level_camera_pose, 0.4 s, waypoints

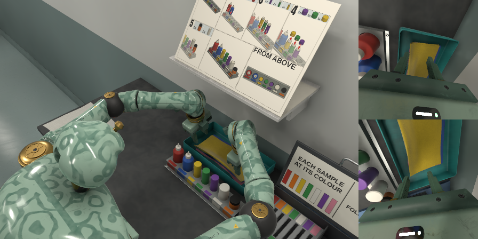R 232 870 733, 17 97 17, 71 -24 66, 46. L 86 869 894, 18 97 17, 71 -25 66, 46. Base. Camera 962, 0 66 75, 100 0 0
R558717433517597517571476566046 L522717474518597517571475566046 B500500500

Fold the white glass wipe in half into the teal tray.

R558718433517597517571477567046 L522717473517597517572476566046 B500523500
